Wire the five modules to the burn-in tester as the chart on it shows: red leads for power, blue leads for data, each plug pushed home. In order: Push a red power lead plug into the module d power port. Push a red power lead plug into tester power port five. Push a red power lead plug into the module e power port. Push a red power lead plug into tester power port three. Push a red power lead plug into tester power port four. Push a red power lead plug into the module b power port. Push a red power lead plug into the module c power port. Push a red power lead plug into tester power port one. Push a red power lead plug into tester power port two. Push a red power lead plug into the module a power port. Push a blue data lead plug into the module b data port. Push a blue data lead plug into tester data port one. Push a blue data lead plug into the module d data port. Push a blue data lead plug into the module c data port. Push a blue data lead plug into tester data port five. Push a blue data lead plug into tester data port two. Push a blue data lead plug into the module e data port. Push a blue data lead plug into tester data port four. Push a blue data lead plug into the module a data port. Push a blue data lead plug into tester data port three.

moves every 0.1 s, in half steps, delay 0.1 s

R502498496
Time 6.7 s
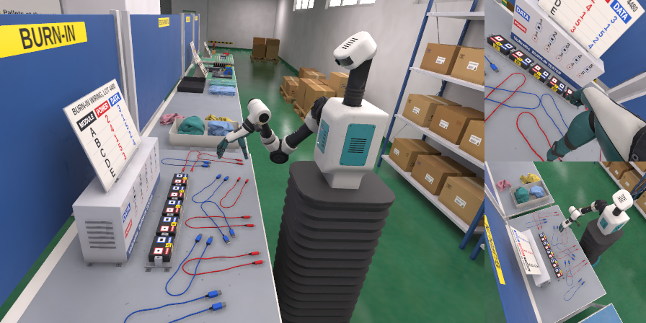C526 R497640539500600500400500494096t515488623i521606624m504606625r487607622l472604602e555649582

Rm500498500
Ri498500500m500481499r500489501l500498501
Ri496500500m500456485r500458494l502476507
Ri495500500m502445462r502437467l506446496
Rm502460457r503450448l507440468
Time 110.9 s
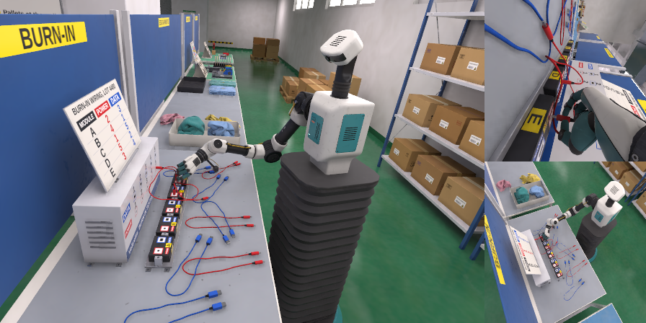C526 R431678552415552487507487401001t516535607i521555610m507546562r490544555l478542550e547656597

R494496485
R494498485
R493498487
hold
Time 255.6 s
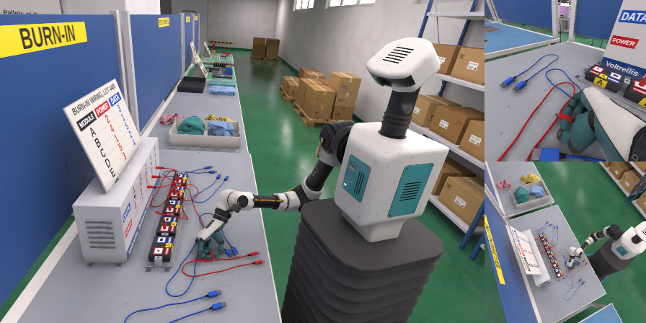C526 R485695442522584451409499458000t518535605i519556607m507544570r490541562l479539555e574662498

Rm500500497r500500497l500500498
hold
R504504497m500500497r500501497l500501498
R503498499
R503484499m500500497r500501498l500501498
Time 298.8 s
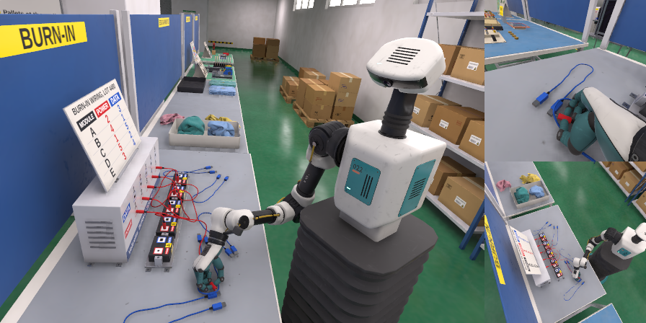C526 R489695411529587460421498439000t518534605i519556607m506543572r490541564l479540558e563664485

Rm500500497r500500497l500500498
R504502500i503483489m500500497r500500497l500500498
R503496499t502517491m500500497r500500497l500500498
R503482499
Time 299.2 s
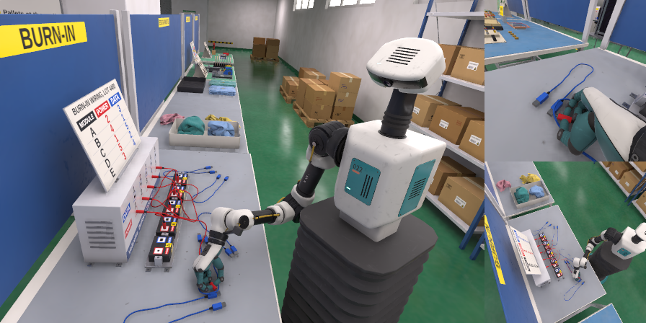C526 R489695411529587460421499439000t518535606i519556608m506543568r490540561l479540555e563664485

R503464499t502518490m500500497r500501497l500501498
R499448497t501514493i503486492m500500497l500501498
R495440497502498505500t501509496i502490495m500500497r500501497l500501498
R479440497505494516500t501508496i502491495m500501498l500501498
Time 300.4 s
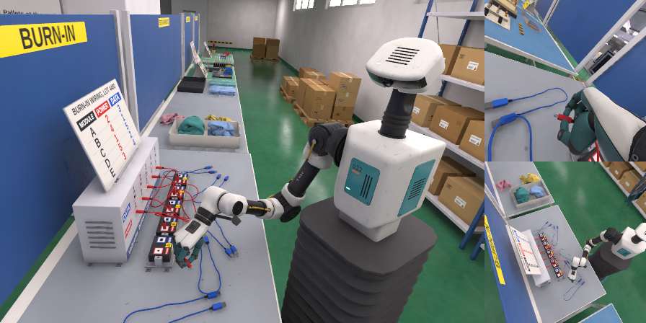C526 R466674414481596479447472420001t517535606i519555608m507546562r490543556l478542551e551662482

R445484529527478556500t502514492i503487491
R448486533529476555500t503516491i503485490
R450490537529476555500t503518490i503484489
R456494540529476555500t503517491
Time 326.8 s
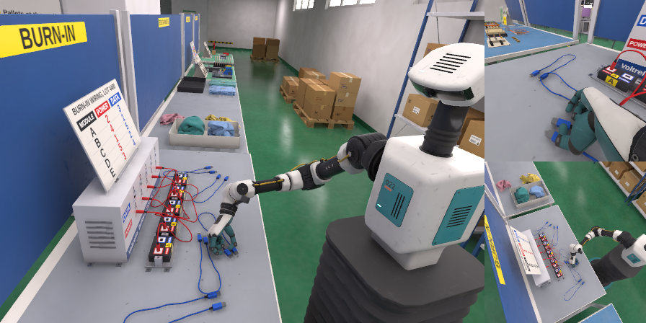C526 R497692447534582454420499440013t518527606i517567608m507543574r490541566l479539559e576640503

R486510488
R484512484
R485512485t496500501
R484510487
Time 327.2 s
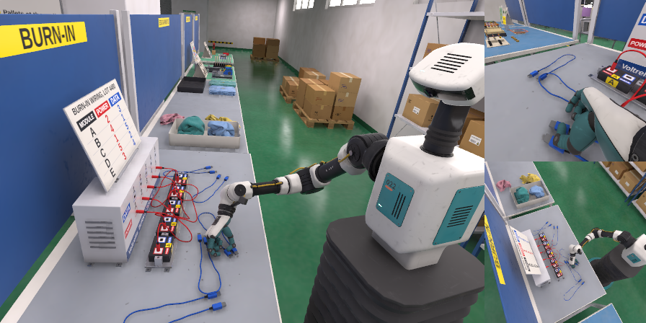C526 R495693445534582454420500440014t521526605i517567608m507543574r490541566l479539559e574643499

R484510487t493501502
R484508487
R490502492t492501502
R498492499
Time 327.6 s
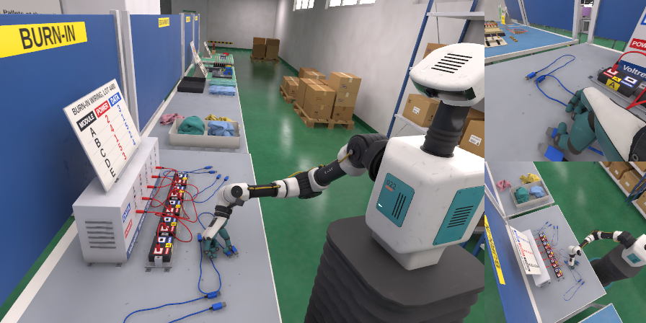C526 R492693443534582455420500440013t520527606i517567608m507543574r490541566l479539559e572645496

R496484511t494501501
R489480519
R482478524t500499500
R482476524t503500499
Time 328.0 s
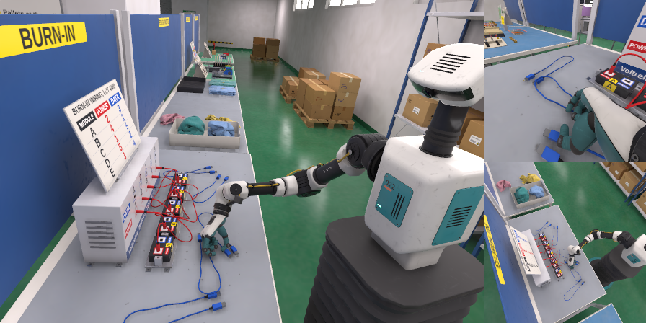C526 R491691446534582454420500440013t513527608i517567608m507543574r490541566l479539559e570642498

R484476525t504500499
R485478524
R490486515
hold
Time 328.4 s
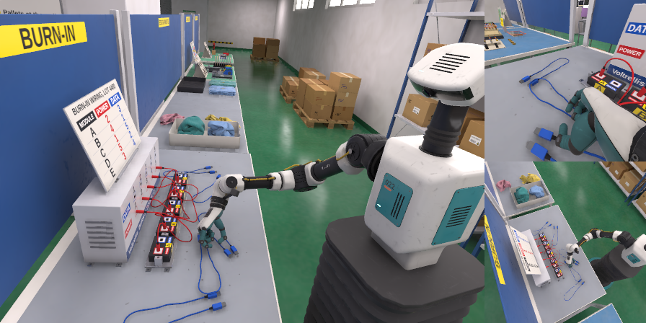C526 R487687450534582454420499440013t517527607i517567608m507543574r490541566l479539559e568640500

hold
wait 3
R505492503
R511488506
R517482514501500498500
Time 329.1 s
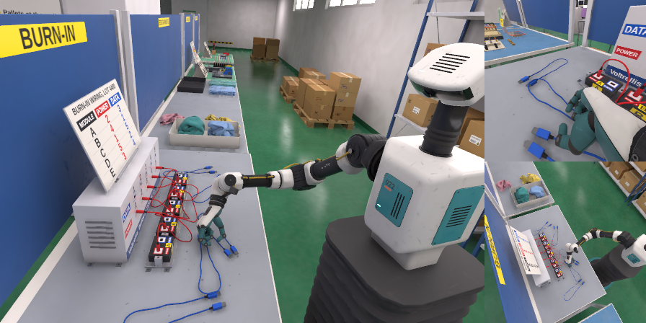C526 R487686451534582454420499440013t517527607i517567608m507543574r490541566l479539559e568639501

R524482518499500497500
R526490519
R522504514
R514512508
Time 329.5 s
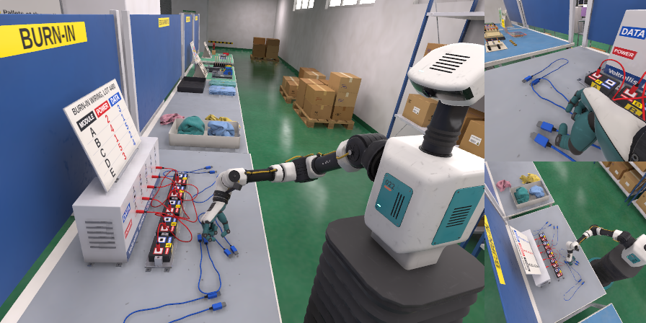C526 R491684455535582454420500440013t517527607i517567608m507543574r490541566l479539559e571632508

R506512501
R501506498
hold
R501498498
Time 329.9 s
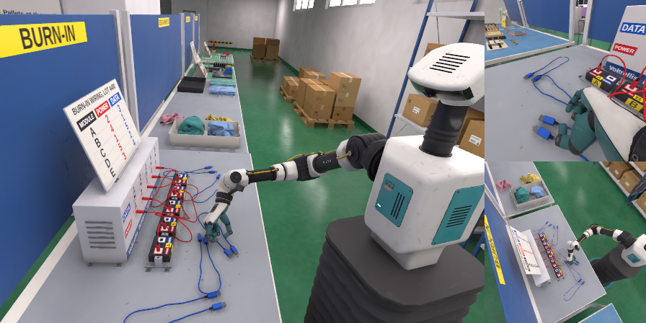C526 R493687456535582454420500440013t517527607i517567608m507543574r490541566l479539559e572633508

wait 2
R508504486
R513510475
R517514468
R517512468
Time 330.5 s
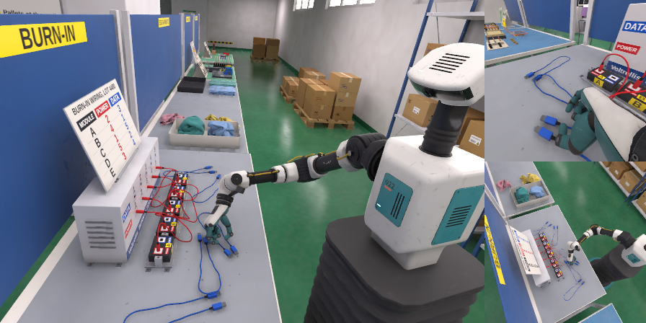C526 R494688453535582454420500440013t517527607i517567608m507543574r490541566l479539559e573635507

R518514467
R515514469
R511516481
R504514489
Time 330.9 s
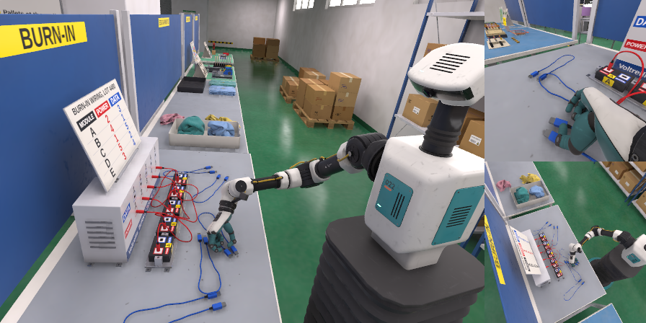C526 R497691447535582454420500440013t517527607i517567608m507543574r490541566l479539559e576640504

R497510494
R491508491
R488510489t498499501
R486512488
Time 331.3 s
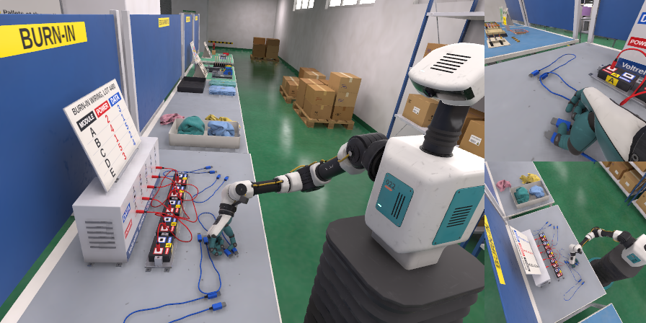C526 R496693446535582454420500440013t520527605i517567608m507543574r490541566l479539559e575642501

R484512487
R484510487t495500502
R484510487t493500502
R486508488499502502500
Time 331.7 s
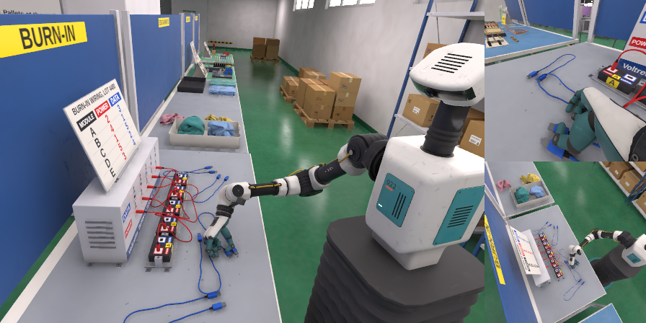C526 R494693444535582454420501440014t521526606i517567608m507543574r490541566l479539559e572644497

R493500492t491501502
R499492497
R497484510t493500501
R488482521
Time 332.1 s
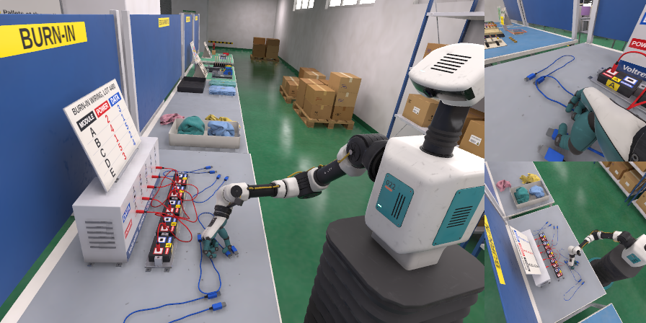C526 R492692443534582454420500440013t515527607i517567608m507543574r490541566l479539559e572644497

R483478527t500499500
R482476524t504500499
R482476524t505500499
R486480522
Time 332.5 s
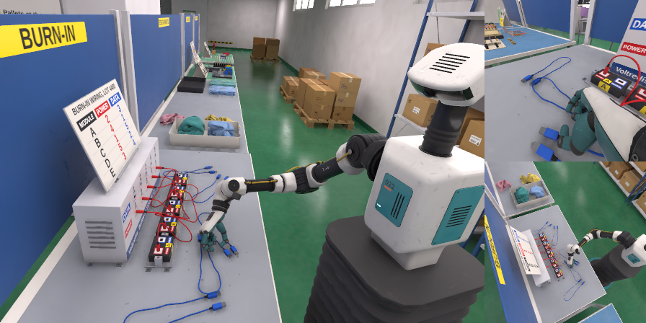C526 R489688448534582454420500441013t515527607i517567608m507543574r490541566l479539559e569640500

R491486516
R497492505
hold
hold
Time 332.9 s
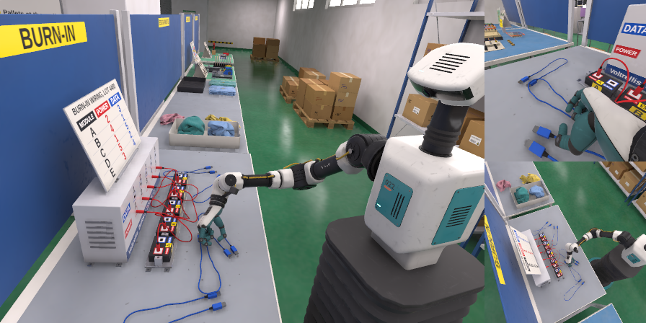C526 R487687451534582454420500441013t517527606i517567608m507543574r490541566l479539559e568639501

hold
R504494502
R509488505
R516482513
R523480517
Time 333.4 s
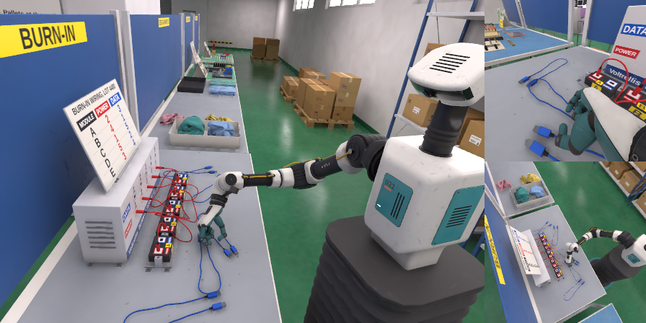C526 R488685452534582454420500440013t517527606i517567608m507543574r490541566l479539559e569636504

R524492518502502501500
R521506512
R513512505
R506510501
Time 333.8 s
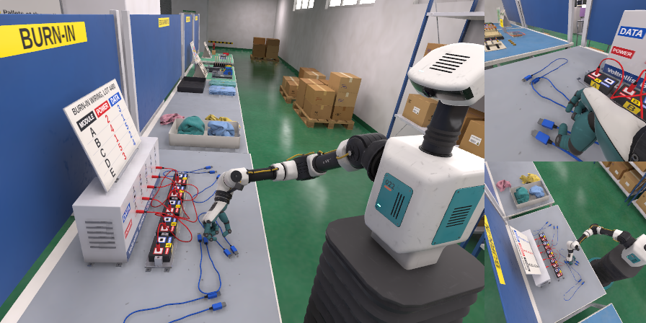C526 R492685455533582454419500441013t517527606i517567608m507543574r490541566l479539559e572632509

R503506499
hold
hold
hold
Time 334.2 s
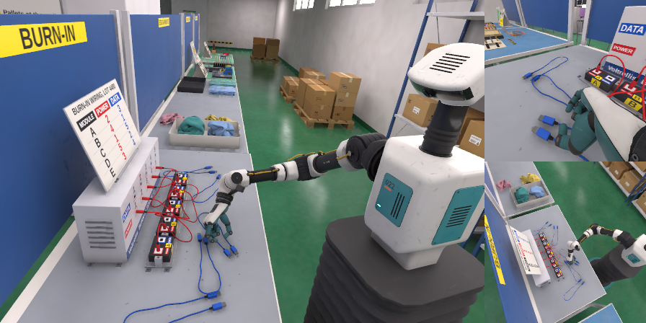C526 R492687456533582454419500441013t517527606i517567608m507543574r490541566l479539559e572632509

R511506481
R519516465
R527522455501500498500
R523520458
R515520472
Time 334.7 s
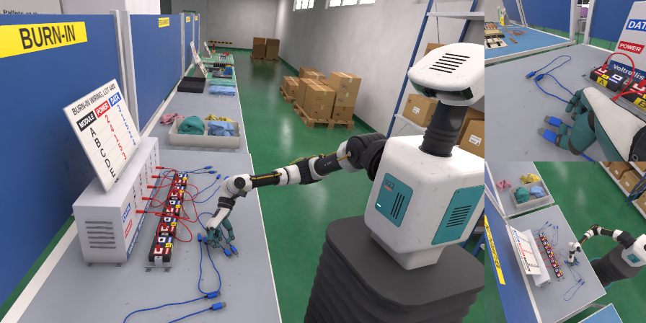C526 R496690450534582454419500441013t517527606i517567608m507543574r490541566l479539559e575638505

R508518486
R497514494
R490508492
R488508489
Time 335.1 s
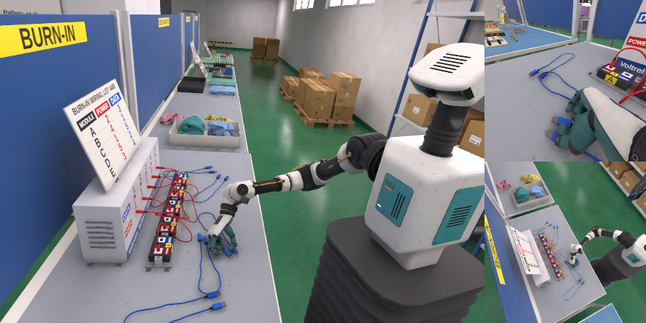C526 R497693447534582454419500441013t518527606i517567608m507543574r490541566l479539559e576640503

R487508486
R485508485t497500500
R484506487t496501500
R486506488t495501500
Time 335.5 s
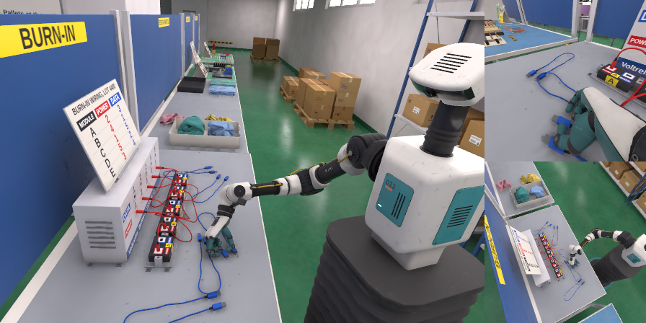C526 R495694445534582455419501441014t520526606i517567608m507543574r490541566l479539559e574644499

R488504489497500501500
R494496494t495501500
R500482500t498500500
R497476510t501500500
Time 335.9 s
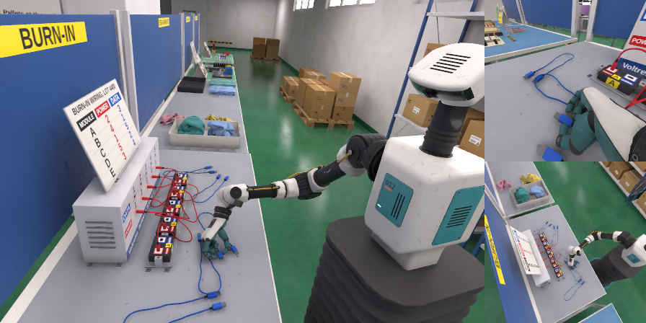C526 R492694443534582454419501441013t515527606i517567608m507543574r490540566l479539559e572645496

R490474518t502499500
R485478524
R481478526
R481478526
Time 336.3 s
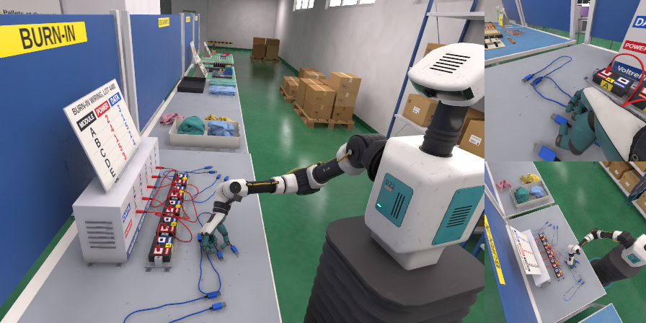C526 R490690447534582454419500441013t517527606i517567608m507543574r490541566l479539559e571642499

R485478524
R491484516
hold
hold
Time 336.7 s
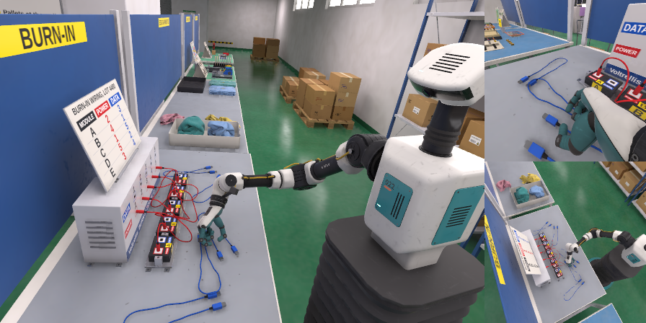C526 R487687451534582454419500441013t517527606i517567608m507543574r490541566l479539559e568639501

hold
hold
R505500491500504500500
R510504485500508500500
R517510477502514501500
